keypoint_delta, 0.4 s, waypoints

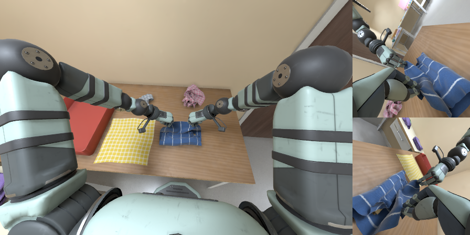R 91 539 328, -5 98 17, -100 -4 -2, 0, tips 13 31 106, 20 40 105, 5 41 106, -9 36 47. L -43 538 328, 6 98 18, -100 7 -2, 0, tips 14 -36 105, 22 -43 106, 5 -39 104, -8 -36 47. Base. Head 5 55. Camera 639, 0 82 57, 100 0 0

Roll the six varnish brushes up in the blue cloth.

R500500500t500514496i498494498m499494497r500499500 L501500501495501499503500499t500490496i497507498m500504499r500500501 B472498501
